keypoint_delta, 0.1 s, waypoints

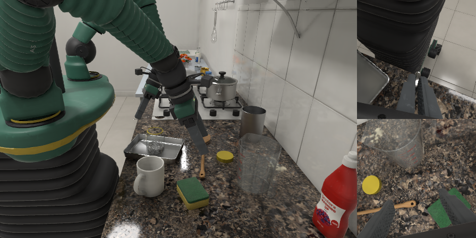R 74 338 603, 41 91 4, -8 8 -99, 76. L -169 410 949, -43 87 -23, -21 15 97, 7. Base. Camera 496, 0 41 91, 100 -1 0

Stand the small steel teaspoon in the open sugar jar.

R500499500499502500499501500 L500488502503491457506489473 B501500500
